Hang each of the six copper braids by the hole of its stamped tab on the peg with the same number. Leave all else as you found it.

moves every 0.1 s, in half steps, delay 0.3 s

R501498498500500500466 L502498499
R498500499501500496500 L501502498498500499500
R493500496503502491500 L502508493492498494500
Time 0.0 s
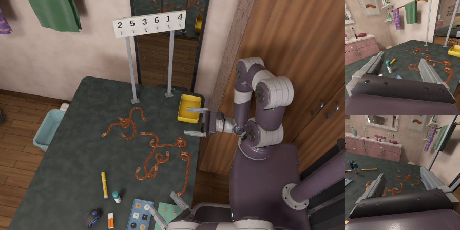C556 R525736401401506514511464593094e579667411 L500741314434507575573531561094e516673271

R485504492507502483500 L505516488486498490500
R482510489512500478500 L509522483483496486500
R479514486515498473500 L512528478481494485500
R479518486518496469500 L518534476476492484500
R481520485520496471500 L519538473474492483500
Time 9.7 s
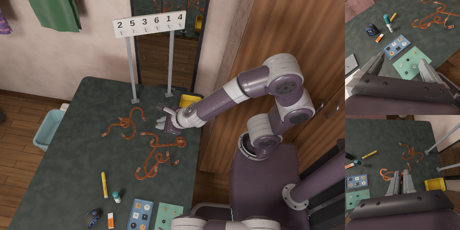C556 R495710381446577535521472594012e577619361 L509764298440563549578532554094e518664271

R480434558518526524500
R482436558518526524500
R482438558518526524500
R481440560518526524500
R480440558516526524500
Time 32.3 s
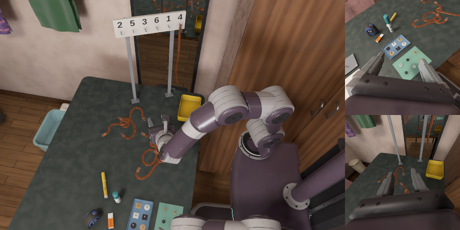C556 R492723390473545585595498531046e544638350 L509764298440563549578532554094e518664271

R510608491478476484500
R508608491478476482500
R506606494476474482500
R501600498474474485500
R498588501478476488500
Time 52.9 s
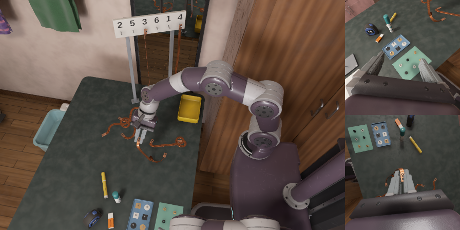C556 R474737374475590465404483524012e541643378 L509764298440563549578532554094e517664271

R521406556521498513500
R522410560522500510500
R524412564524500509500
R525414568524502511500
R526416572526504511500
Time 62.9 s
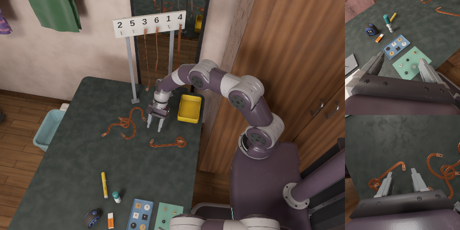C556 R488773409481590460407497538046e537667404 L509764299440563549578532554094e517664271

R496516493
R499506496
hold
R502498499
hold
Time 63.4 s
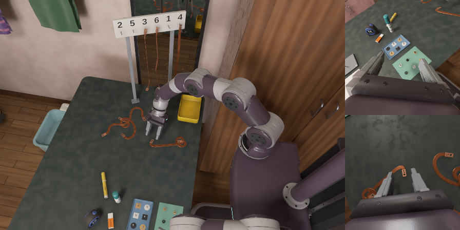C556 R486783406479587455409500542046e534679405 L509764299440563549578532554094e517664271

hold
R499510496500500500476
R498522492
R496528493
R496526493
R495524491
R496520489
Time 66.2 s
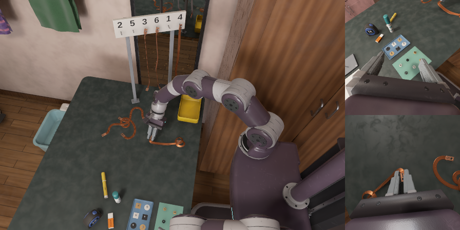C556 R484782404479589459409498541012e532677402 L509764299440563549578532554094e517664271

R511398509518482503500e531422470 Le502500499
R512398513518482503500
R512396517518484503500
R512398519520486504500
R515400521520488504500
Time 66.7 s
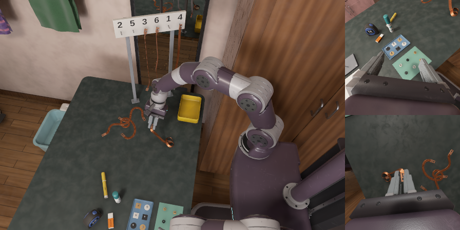C556 R487756405482595473405490528012e539653394 L509764298440563549578532554094e517664271

R515400523521488506500
R519400528521488506500
R522400531521490506500
R521400533523492508500
R523402535526494509500
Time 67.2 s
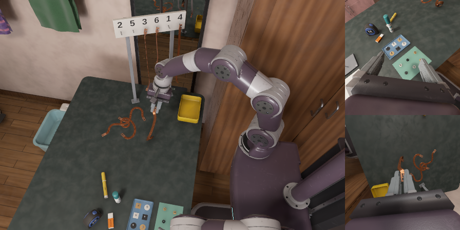C556 R490729411480597489403481513012e551634386 L509764298440563549578532554094e517664271

R524404537526494509500
R525404540527496506500
R526404544527496506500
R527406548529498506500
R528408552530498508500
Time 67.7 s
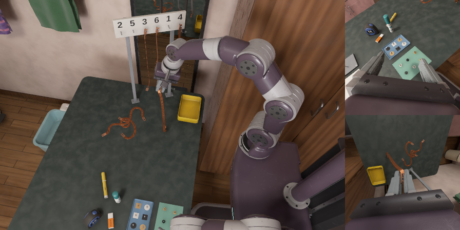C556 R496703420472596508404472501012e565622378 L509764298440563549578532554094e517664271

R528412556531500505500
R527414563532500503500
R524420572532500501500
R520430580529502499500
R513452584525502494500
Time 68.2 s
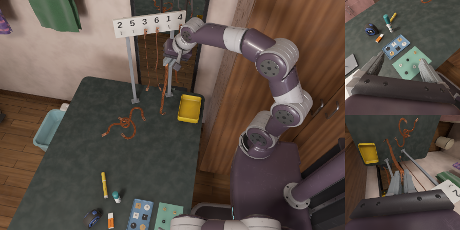C556 R503678433466588532406467491012e576617372 L509764298440563549578532554094e517664271

R506472580518502490500
R499494565512502492500
R497506551507502496500
R497512537503502497500
R497512526
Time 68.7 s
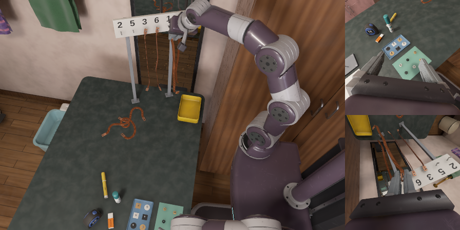C556 R507663454469580551405473484012e574616376 L509764298440563549578532554094e517664271

R499510517
R500506513
R500504506
hold
hold
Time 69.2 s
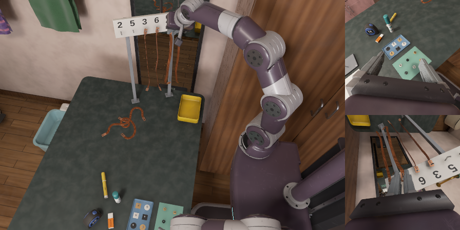C556 R505666464472580554404477485012e569619383 L509764299440563549578532554094e517664271

hold
hold
R503496497
R503496495
hold
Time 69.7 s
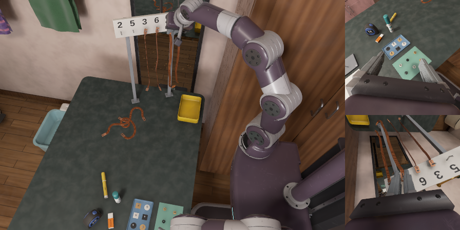C556 R505667465472580554404477485012e569619384 L509764299440563549578532554094e517664271

hold
hold
hold
hold
hold
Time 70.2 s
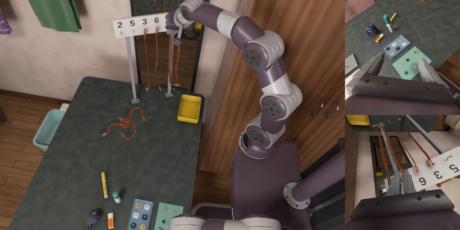C556 R505667465472580554404477485012e569619383 L509764299440563549578532554094e517664271

hold
hold
hold
hold
hold
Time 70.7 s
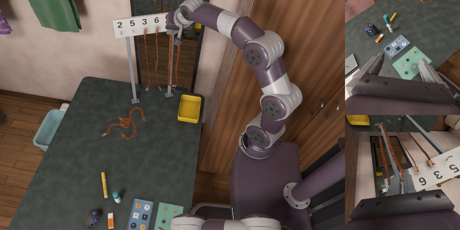C556 R505667465472580554404477485012e569619383 L509764299440563549578532554094e517664271

hold
hold
hold
hold
hold
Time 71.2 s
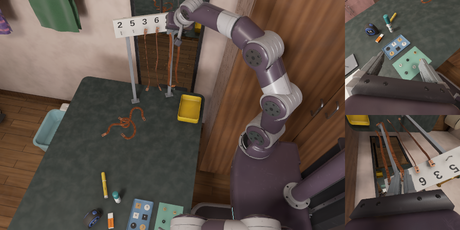C556 R505667465472580554404477485012e569619383 L509764299440563549578532554094e517664271

R502502506
R500508513
R498510513
R499506509
R500504508
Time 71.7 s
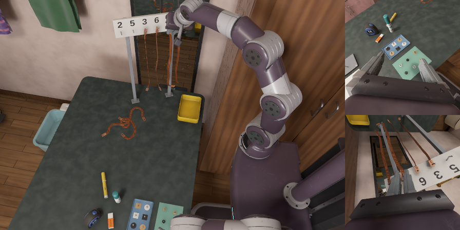C556 R505668465472580554404477485012e569620384 L509764298440563549578532554094e517664271

R500504508
R499504511
R499504511
R499502509
R500500506
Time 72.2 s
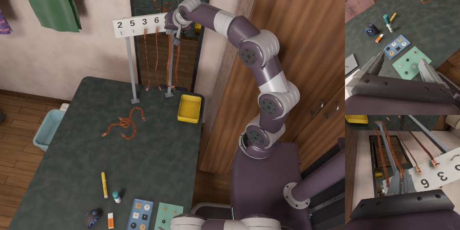C556 R504670468472580554404477485012e567621386 L509764299440563549578532554094e517664271

hold
hold
hold
hold
hold
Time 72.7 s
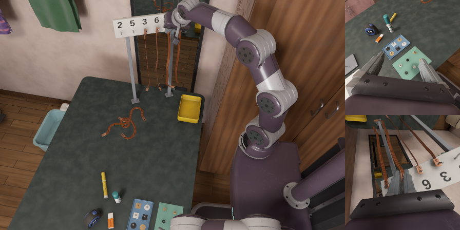C556 R503671471472580554404477485012e566622389 L509764299440563549578532554094e517664271

hold
hold
hold
hold
hold
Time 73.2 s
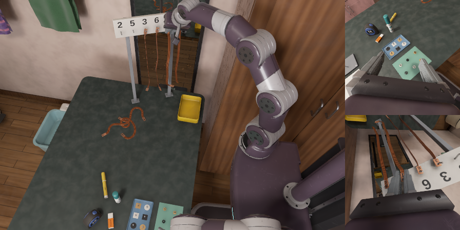C556 R503671471472580554404477485012e566622388 L509764299440563549578532554094e517664271

hold
hold
hold
hold
hold
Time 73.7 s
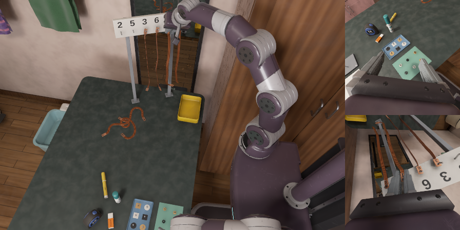C556 R503671471472580554404477485012e566622388 L509764299440563549578532554094e517664271

hold
hold
hold
hold
hold
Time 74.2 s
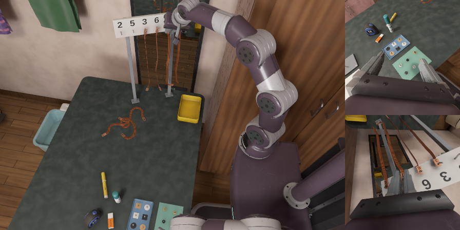C556 R503671471472580554404477485012e566622388 L509764299440563549578532554094e517664271

hold
R501496498501500502514
hold
R503498497500500500500
hold
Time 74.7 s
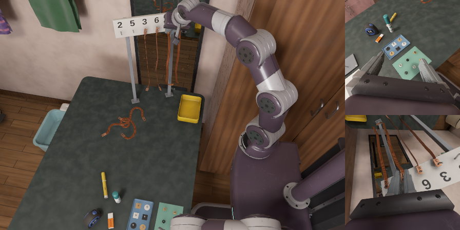C556 R503671471472580554404477485012e566622388 L509764299440563549578532554094e517664271

R503498497
R505496488
R508494477
R511490461498502501500
R513492448495504504500
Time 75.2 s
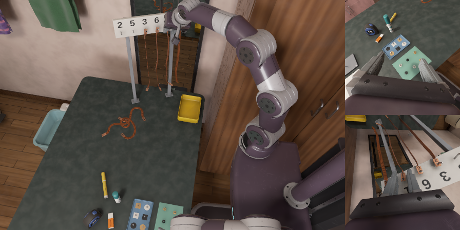C556 R503671471472579554404476485026e566622388 L509764299440563549578532554094e517664271

R512500438488508510500
R510508436483514513520
R506516444478518517500
R501522456476520518500
R499526469476522518500
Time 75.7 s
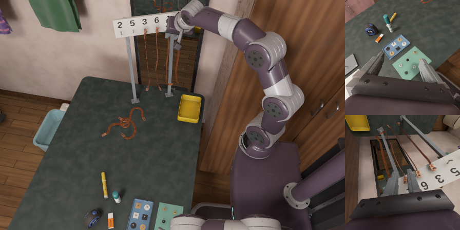C556 R505671462471580552404473488026e571619381 L509764299440563549578532554094e517664271

R495532476476522516500e497496505
R494536481474522516500
R492538481474522516500
R491540484475522514500
R491540484475522514500
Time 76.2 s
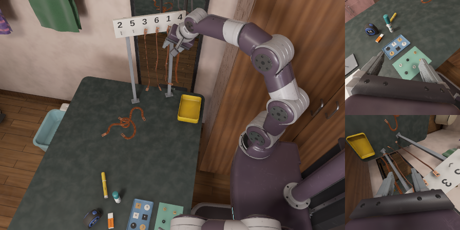C556 R505677449466585540411457514046e573617378 L509764298440563549578532554094e517664271

R489544485475522514500
R489546485474522512500
R487546485474522512500
R487548483475522514500
R486546481476522511500
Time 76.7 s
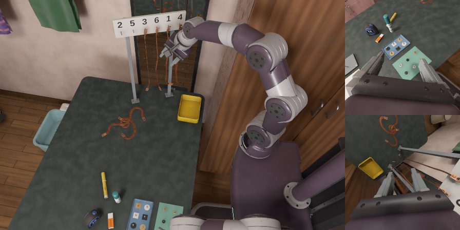C556 R502689445461588527423453544046e570620382 L509764298440563549578532554094e517664271

R484548482476524511500
R482550482476526511500
R482550482478526511500
R482550482480526508500
R482552482480528508500
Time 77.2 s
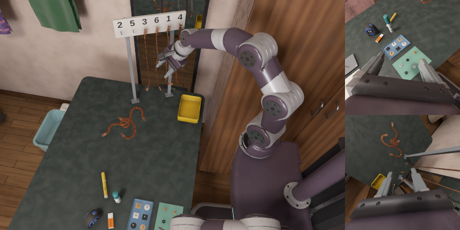C556 R497702442456589516439458567046e566624387 L509764298440563549578532554094e517664271

R483550484480528508500
R483552486481528506500
R481554487483530505500
R482554489483532505500
R483554491485532505500
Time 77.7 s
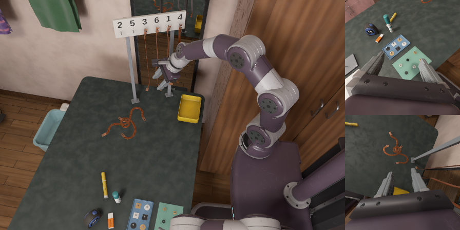C556 R491718437452587509465472589046e560630391 L509764298440563549578532554094e517664271

R483554491486532502500
R483556493488534502500
R484556495490536501500
R486556494491534499500
R486554496493534498500
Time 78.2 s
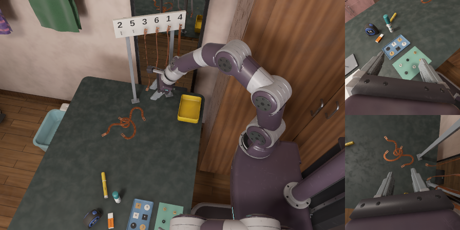C556 R486733435451587509491485599046e553638395 L509764299440563549578532554094e517664271

R487552498494536500500
R489552499496536499500
R489552499495534497500
R487550500495534497500
R488546502498534499500
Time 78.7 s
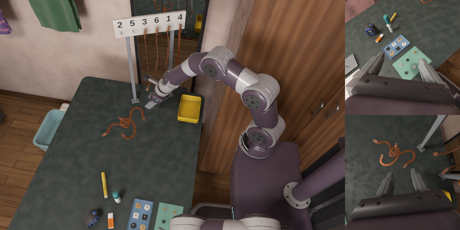C556 R481750434456588516527496596046e543647397 L509764299440563549578532554094e517664271

R489544504500536500500
R488544502500536500500
R490544503500536500500
R492544507500536500500
R490540509500534500500
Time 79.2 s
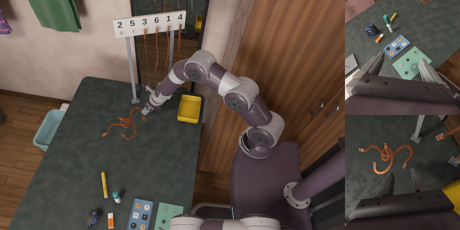C556 R478764434464590524555500584046e530654400 L509764299440563549578532554094e517664271

R488536510500532500500
R491532511502528501500
R493526511502520501500
R495520510502514501500
R496512507502508501500
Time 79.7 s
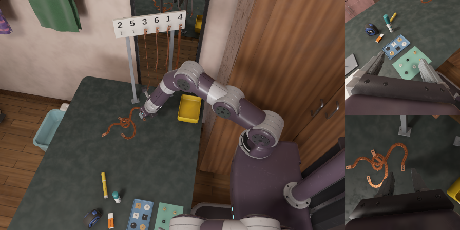C556 R476778436475591534581501558046e522666399 L509764298440563549578532554094e517664271

R497506503502504501500
hold
hold
hold
hold
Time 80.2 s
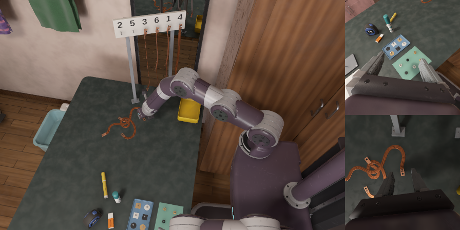C556 R474783439479590538588500548046e520673399 L509764299440563549578532554094e517664271

R499510502500502500476
R497522503
R496528501
R495526504
R495524506
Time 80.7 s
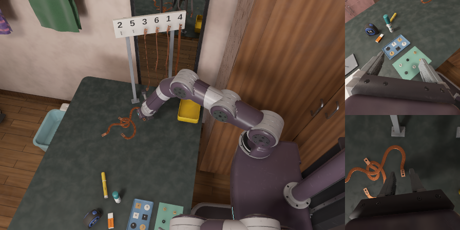C556 R474785439480590538588500547024e520674399 L509764298440563549578532554094e517664271

R496518507
R497512505
R499508502
R500504500
R501504498
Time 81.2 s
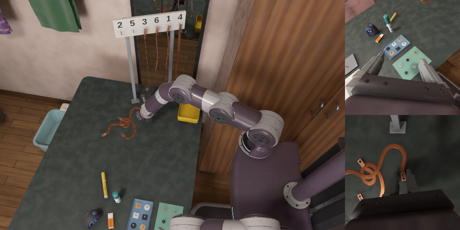C556 R472792441480590538588500547022e519683399 L509764299440563549578532554094e517664271

hold
R503504497500502500500
hold
R504504499500500500478
hold
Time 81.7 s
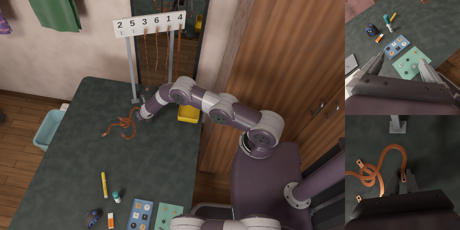C556 R472793441479590539589500546022e519685400 L509764298440563549578532554094e517664271

hold
hold
hold
R502504499
hold
hold
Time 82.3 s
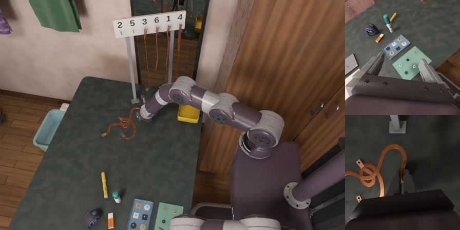C556 R472793441479590539589500546012e519685400 L509764298440563549578532554094e517664271

R502492499
R502480499
R501460498503496495500
R501446498507492489500
R501442498510488484500
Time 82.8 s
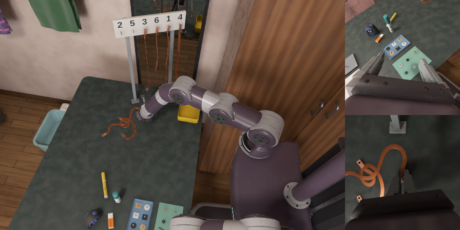C556 R472793441479590539589500546012e519684399 L509764298440563549578532554094e517664271

R499444496509482481500
R499448496508476479500
R499452496510474478500
R500454494510472478500
R500454494508472477500
